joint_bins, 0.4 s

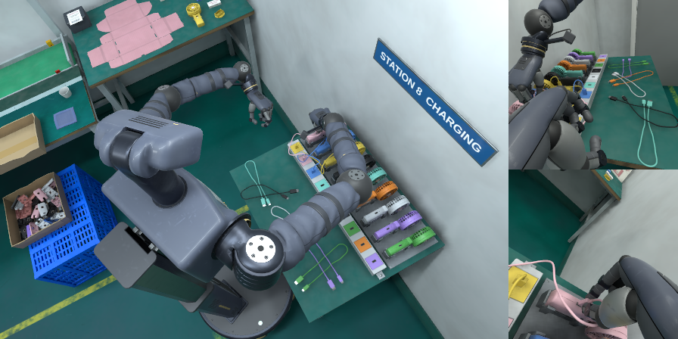R joints 72 12 -102 57 93 -28 -23, 646 23 101, 12 0 -99, 47 88 5, 0, tips 15 37 125, 16 53 126, 7 45 62, -10 42 56, -22 41 51. L joints 55 39 -66 60 -57 86 114, 492 193 155, -48 -24 -84, -13 97 -20, 11, tips 17 -29 106, 17 -66 108, 6 -44 74, -10 -40 66, -22 -39 60. Torso joints 814. Base. Camera 19 -386 1224, 26 39 -88, 65 -75 -14

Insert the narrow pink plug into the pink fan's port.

125 126 130 122 130 128 121 1 128 128 128 128 128 128 128 128 128 128 128 128 128 128 128 128 127 128 127 128 128 128 30 128 128 128 128 128 128 128 128 128 128 128 128 128 128 128 128 128 128 128
